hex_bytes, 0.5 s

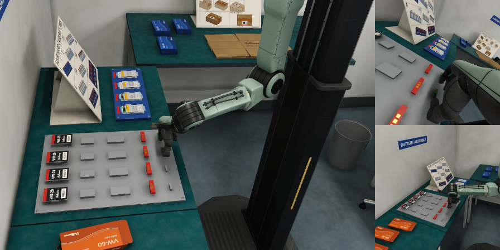R -6 882 1063, -14 99 -1, -20 -2 98, 30, tips 22 22 129, 22 90 131, 8 52 89, -13 49 79. Base. Camera 911, 6 59 81, 100 -9 0

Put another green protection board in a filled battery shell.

7F67E9835812802803BD1800800800800800800800800800800800800800800800
